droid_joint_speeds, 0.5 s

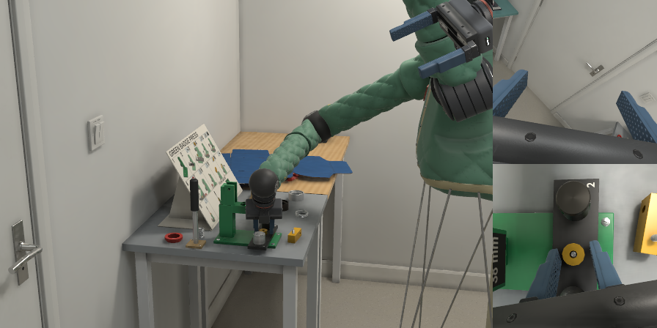R joints 59 24 -90 105 -131 110 159, 630 -33 40, 9 -44 -89, -98 -21 1, 36. L joints 154 9 72 128 90 96 -104, 219 763 703, 88 24 -40, 41 -82 41, 110. Torso joints 806. Base. Camera 235 1937 842, 21 -94 -28, -98 -22 -1

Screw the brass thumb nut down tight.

[0.16, 0.07, -0.26, 0.17, -0.19, -0.28, -0.60, 0.67, 0.00, 0.00, 0.00, 0.00, 0.00, 0.00, 0.00, 0.00, 0.000, 0.000, 0.000, 0.000]
